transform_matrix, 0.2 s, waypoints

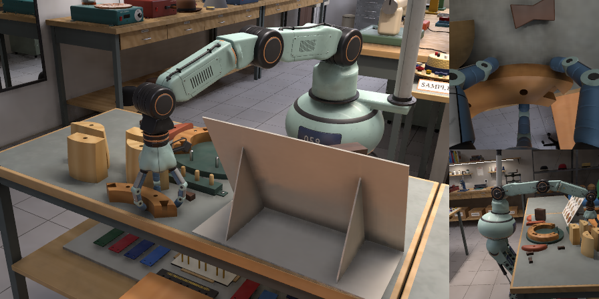R 661 -199 23, -1 1 -100, 73 68 0, 78, tips 0 -47 146, 41 24 147, -40 23 147. Base. Camera 1464 436 591, -80 -45 -39, -50 87 2
matrix: -0.684 0.730 -0.005 0.661 0.730 0.684 0.008 -0.199 0.009 0.001 -1.000 0.023; gripper: 0.078; thumb: 0.000 -0.047 0.146; index: 0.041 0.024 0.147; middle: -0.040 0.023 0.147
base: 0.000 0.000 0.000

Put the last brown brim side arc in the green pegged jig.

matrix: -0.684 0.730 -0.005 0.661 0.730 0.684 0.007 -0.199 0.009 0.001 -1.000 0.023; gripper: 0.056; thumb: 0.000 -0.040 0.146; index: 0.034 0.020 0.147; middle: -0.025 0.014 0.147
